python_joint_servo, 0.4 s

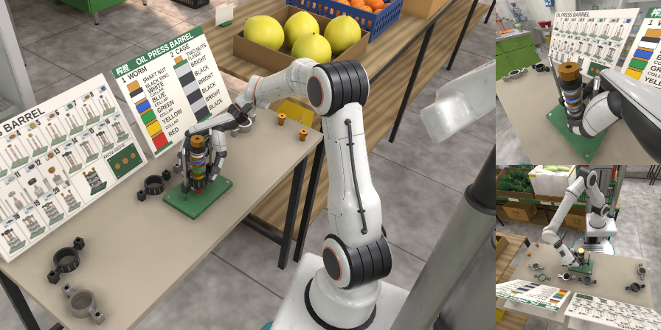R joints 44 26 102 31 83 -97, 541 -175 74, -14 59 -80, 97 23 0, 32, tips 21 29 176, 21 101 178, 9 64 89, -15 61 80, -31 59 73. Torso joints 406. Base. Camera 73 635 959, 27 -69 -67, -91 -41 6
arm.servo_j([0.763, 0.462, 1.783, 0.539, 1.453, -1.687])
arm.gripper.move(0.032)
arm.move_thumb(0.021, 0.029, 0.176)
arm.move_index(0.021, 0.101, 0.178)
arm.move_middle(0.009, 0.064, 0.089)
arm.move_ring(-0.015, 0.061, 0.080)
arm.move_little(-0.031, 0.059, 0.073)
torso.move(0.406)
base.move(0.000, 0.000, 0.000)

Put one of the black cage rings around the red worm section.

arm.servo_j([0.761, 0.505, 1.799, 0.576, 1.398, -1.720])
arm.gripper.move(0.017)
arm.move_thumb(0.024, 0.056, 0.170)
arm.move_index(0.025, 0.074, 0.171)
arm.move_middle(0.009, 0.063, 0.089)
arm.move_ring(-0.015, 0.061, 0.079)
arm.move_little(-0.030, 0.059, 0.073)
